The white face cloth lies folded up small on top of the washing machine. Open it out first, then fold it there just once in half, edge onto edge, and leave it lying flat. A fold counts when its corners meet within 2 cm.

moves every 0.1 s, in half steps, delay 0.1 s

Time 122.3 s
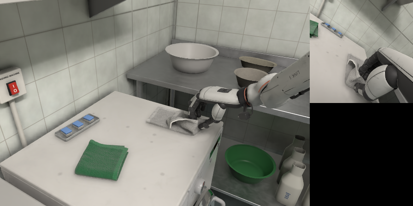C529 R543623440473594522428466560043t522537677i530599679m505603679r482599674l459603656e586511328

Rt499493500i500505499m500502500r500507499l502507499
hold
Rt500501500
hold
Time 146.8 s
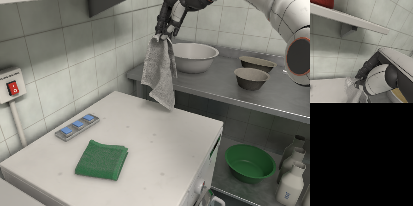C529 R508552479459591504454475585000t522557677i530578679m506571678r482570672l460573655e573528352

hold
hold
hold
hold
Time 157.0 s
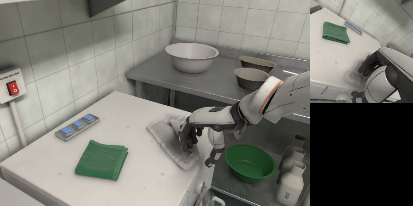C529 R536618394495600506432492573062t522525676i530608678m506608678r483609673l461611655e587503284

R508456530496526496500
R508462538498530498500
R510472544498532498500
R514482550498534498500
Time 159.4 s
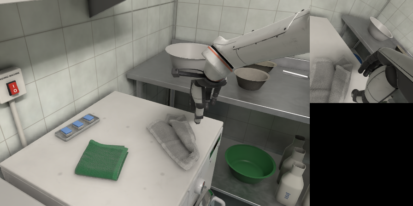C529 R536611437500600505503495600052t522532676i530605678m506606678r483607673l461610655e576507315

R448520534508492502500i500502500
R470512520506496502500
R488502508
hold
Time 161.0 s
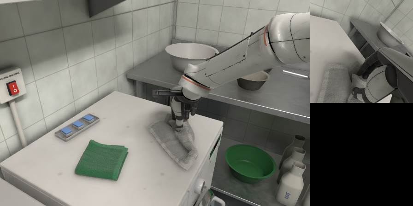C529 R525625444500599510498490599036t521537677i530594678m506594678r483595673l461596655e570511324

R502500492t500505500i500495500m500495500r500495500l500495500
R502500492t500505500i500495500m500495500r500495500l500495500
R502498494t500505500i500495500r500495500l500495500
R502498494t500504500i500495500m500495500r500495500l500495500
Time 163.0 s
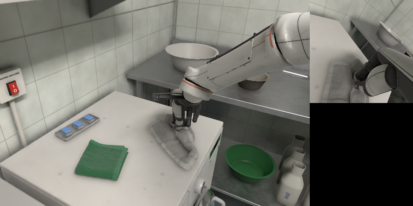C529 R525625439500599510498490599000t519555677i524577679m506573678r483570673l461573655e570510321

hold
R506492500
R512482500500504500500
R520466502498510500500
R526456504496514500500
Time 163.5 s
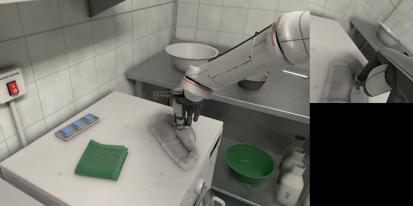C529 R526623440500599510500490599000t519555677i524577679m505573678r483570673l461573655e571509320

R532450506496518500500
R538452506496520500500
R544460508496522500500
R552470510496524500500
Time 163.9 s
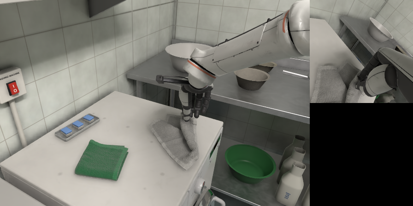C529 R534613441501600507514493599000t519555677i524577679m505573678r483570673l461573655e574508317

R554476512496526500500
R550480510496524500500
R536486508498516500500
R524492504498510500500t507538484
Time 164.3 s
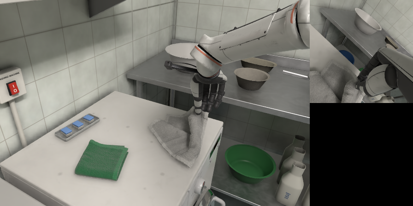C529 R545608443501600504532496595000t519555677i524577679m505573678r483570673l461573655e575508318

R512494500
hold
hold
hold
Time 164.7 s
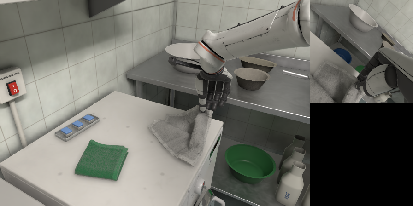C529 R547607444501600503535497594000t519555677i524577679m505573678r483570673l461573655e575508318

R500500498500502500500
hold
R502498500
hold
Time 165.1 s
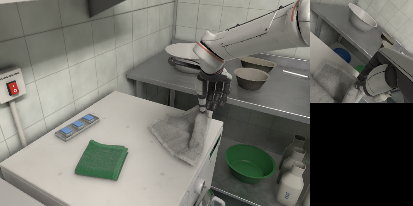C529 R547607444501600503536497593000t519555677i524577679m505573678r483570673l461573655e575508319

R504500498
R510504498498502500500
R522512500496508502500
R536524502494512504500
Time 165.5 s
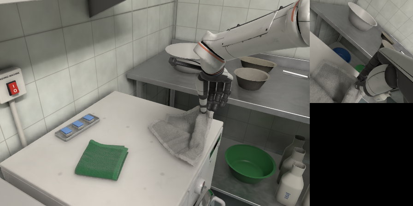C529 R549609444501600502538498593000t519555677i524577679m505573678r483570673l461573655e575508319

R542532502492514504500
R540538500490512504500
R530540500490510504500
R522542500492508504500
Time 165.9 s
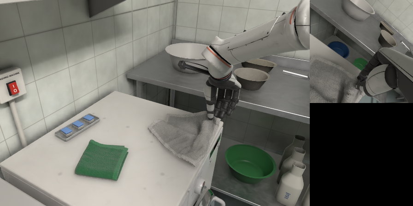C529 R556617444497600494546506589000t518555677i524576679m505573678r483570673l461573655e575510325

R516536500494508504500
R510524500496504502500
R506512500498502500500
hold
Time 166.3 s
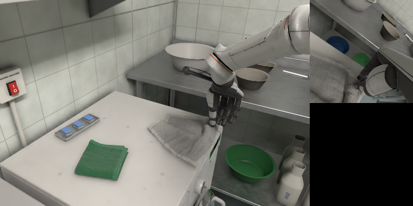C529 R559624444495599491549511587000t518555677i524576679m505573678r483570673l461573655e575512328

hold
hold
R500498498t506534486i504477492m501494497r499503500l500502501
Rt504512494i504494497m500508499r499515501l496514502
Rt502482500i504520500m500523501r499532502l499528501
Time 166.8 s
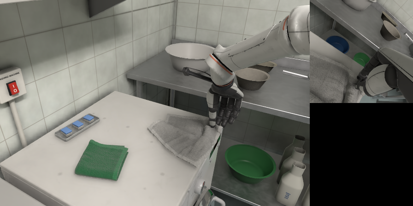C529 R558624444495599491549510586000t521555677i529577680m506575678r482574673l460577656e575512328

Rt501471500i501528499m500530501r500532500l501530499
Rt501468500i501526499m500522500r501521499
Rt500483499i501516498m500513499r501509498l502511499
Rt500496499i500505499
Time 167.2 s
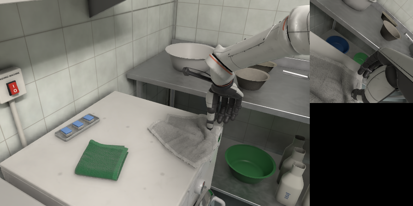C529 R558624444495599491549510586058t521525676i530605678m506604678r482606673l461607655e575512328

Rt500501500m500502500r500501500
hold
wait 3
R502498500
R506498502
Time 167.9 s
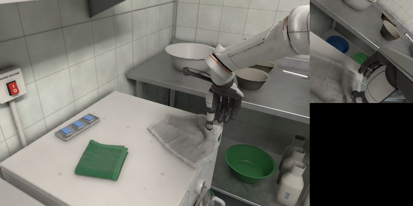C529 R559624444495599491549510586059t522526676i530606678m506606677r482607673l461609655e575512328

R510498508502500500500
R514498514
R518498520502500498500
R520496524504500498500
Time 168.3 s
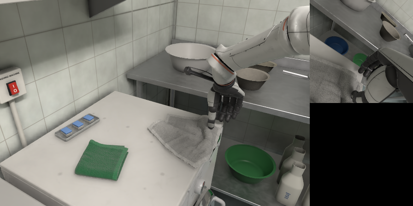C529 R561624448496600492549509587059t522526676i530606678m506606677r482607673l461609655e576513330

R520490522504500498500
R516480516504498498500
R506468512506494498500
R490458504508488498500
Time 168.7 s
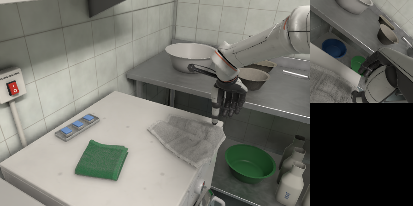C529 R564620452497600495547506588059t522526676i530606678m506606677r482607673l461609655e576513331

R470458496508480496500
R450464492508472496500
R438472492508470498500
R434474492506468500500
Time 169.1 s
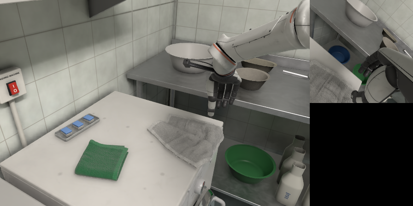C529 R554612452500600501530499595059t522526676i529606678m506606677r482607673l461609655e576510325

R434476490506468500500
R434478490506468500500
R434486490506466500500
R436494490504466502500
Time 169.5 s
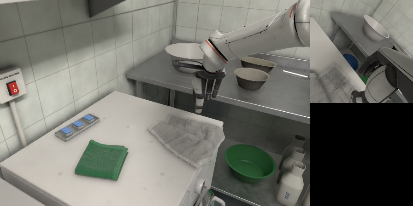C529 R539608450501600505504495600059t522526676i529606678m506606677r482607673l461609655e575509322

R440502490504468502500
R440506490504466504500
R440510490502466504500
R442508490502468502500
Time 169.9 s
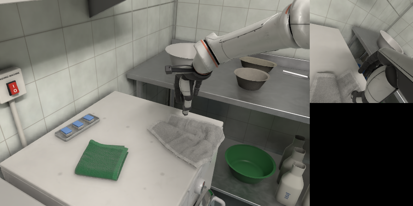C529 R526609449499600507479492597059t521526676i529606678m506606677r482607673l461609655e573510323

R442508490502468502500
R442508492502466504500
R442508492502466504500
R444508492502470504500
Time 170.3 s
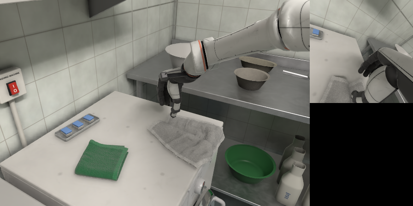C529 R512612447497600508455491589059t521526676i529606678m506606677r482607673l461609655e571511326

R452506492502476504500
R468504494502482504500
R484500496500490502500
hold
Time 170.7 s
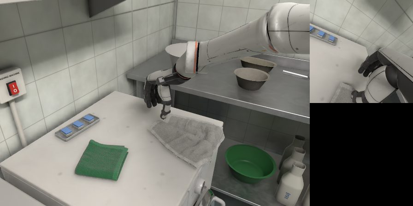C529 R504613446495599509443490581059t521526676i529606678m506606677r482607673l461609655e569513328

hold
R502498498500500502500
hold
hold
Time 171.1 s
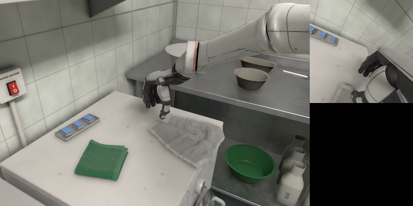C529 R504613446494599509442490581059t521526676i529606678m506606677r482607673l461609655e569513329

R498518488496504498500t500505500i500496500m500496500r500495500l500497500
R496538478492508496500
R494550476492510496500i500496500m500496500r500495500l500496500
R496548480496508496500t500503500i500496500m500496500r500495500l500496500
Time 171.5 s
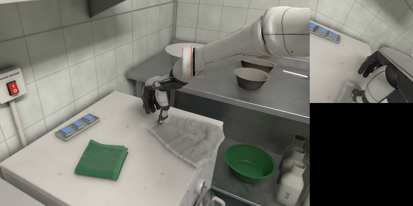C529 R503620443497600504446494584050t522531676i529602678m506602677r482602673l461606655e568514329

R498536486498504498500t500503500i500496500m500496500r500495500l500496500
R500522494i500496500m500496500r500495500l500496500
R502510496t500503500i500496500m500496500r500495500l500495500
R504502494t500503500i500496500m500496500r500495500l500495500
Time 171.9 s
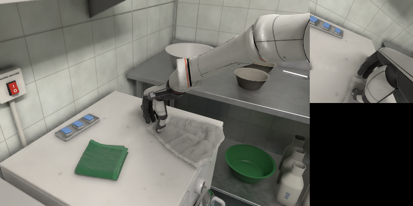C529 R503626441498600503448496585042t522534676i529597678m506597677r482596673l461601655e566515331

R506496494500500500500t499503500i500496500m500496500r500495500l500495500
R506496494t499503500i500496500m500496500r500495500l500494500
R506498492t500504500i500496500m500496500r500495500l500494500
R504498492t500504500i500496500m500496500r500495500l500494500
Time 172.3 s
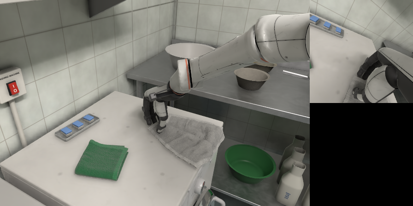C529 R503626440498600503448496585034t521537676i529592678m506592677r482589673l461594655e567514330

R504498494t500504500i500496500m500496500r500495500l500494500
R506498494t500504500i500496500m500496500r500495500l500494500
R506498492t500504500i500496500m500496500r500495500l500494500
R506498492t500504500i500496500m500496500r500495500l500494500
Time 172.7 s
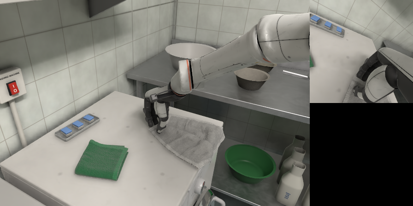C529 R504626438498600503448496585024t521542676i529587678m506587678r482583673l461586655e567513329

R504498494t500504500i500496500m500496500r500495500l500494500
R506498494t500504500i500496500m500496500r500494500l500494500
R506498492t500504500i500495500m500496500r500494500l501494500
Rt500504500i500495500m500496500r500494500l501494500
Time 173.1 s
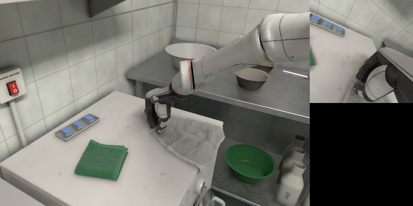C529 R505626437498600503448496585014t522547676i529582678m506582678r482576673l460579656e568513328

R504498494t500504500i500495500m500496500r500494500l500494499
Rt500505500i500495500m500496500
Rt500505500i500495500m500496500
Rt499505500i500495500m500495500
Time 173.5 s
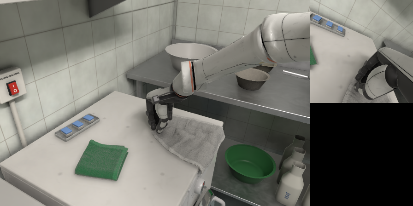C529 R505626437498600503448496585003t522553676i529576678m506577678r482570673l460573655e568513327

Rt499505500i500494500m500495500
Rt500505500i500495499m500495500
Rt500505500m500495500
Rt500506500
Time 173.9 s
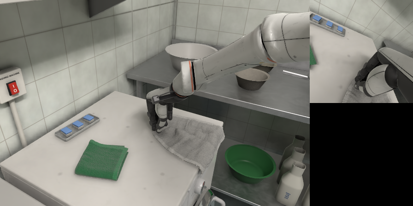C529 R505626437498600503448496585000t521556677i530572678m506572679r482570673l460573655e568513327

Rt500507499
Rt500504499i500498500m500498499
R504496498t502517494i499491497m500494497
Rt503529488i499484493m501491495
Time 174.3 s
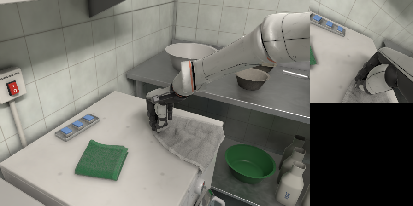C529 R505626437498600503448496585000t521558677i530573679m505571679r482570673l460573655e568513327

Rt504537483i498479491m501488494
hold
hold
Rm502490494
R502490498
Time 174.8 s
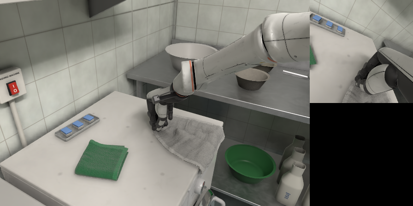C529 R505626437498600503448496585000t521562676i530574679m505570679r482570673l460573655e568513327

R502478498
R502474498t504533485
hold
R502496498
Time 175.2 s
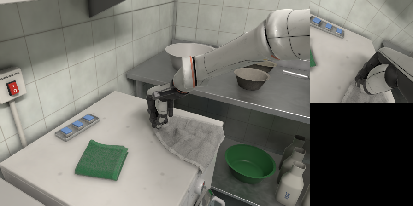C529 R505622436498600503448496585000t521562676i530574679m506570679r482570673l460573655e569512326

hold
hold
hold
R498490502498498498500t504527488i499483493m501494496r500503500l500503501
R496482508498496498500t501501497i500502499m500511499r500510500l498515502
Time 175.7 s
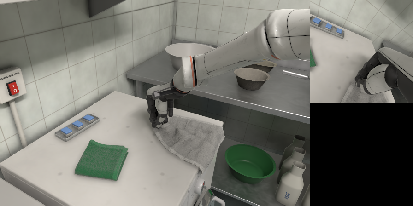C529 R505622437498600503447497585000t521562676i530574679m506571679r482571673l460573655e569512326

R492476514498494498500t500477501i501523500m500529500r500525501l498527502
R492472516498492498500t500471502i501528500m500535501r500530501l501532500
R492472514498492498500t500467502i500523500m500525500r501521500
R494478510498496500500i499515499m500511499r500511499
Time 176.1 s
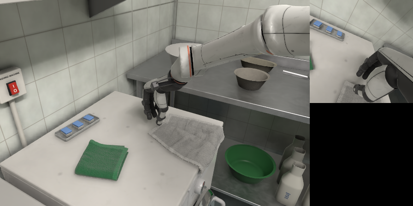C529 R503616440500600501442500582051t522531677i531601679m506605678r483602674l461608656e568513328

R498488504r500507499l501504499
Rm500501500
hold
hold
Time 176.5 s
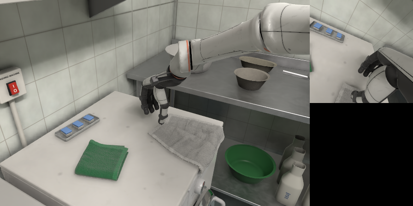C529 R503615441500600500443500582060t521526677i530607678m506607678r482607673l461610655e568513329

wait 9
R502518486500486500500t500506500i500495500m500495500r500495500l500496500
R502540472500474500500
R504552468500472500500t500506500i500495500m500495500r500495500l500496500
R502550474500478502500t500505500i500495500m500495500r500495500l500495500
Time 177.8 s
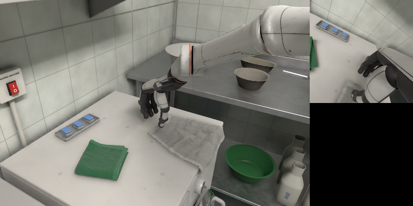C529 R503621437500600501433500574051t521531677i530603678m506603678r482603673l461607655e568514330

R502540484500486502500t500504500i500495500m500495500r500495500
R504526492t500504500i500495500m500495500r500495500l500495500
R504508496t500504500i500495500m500495500r500495500l500495500
R504502494t500504500i500495500m500495500r500495500l500495500
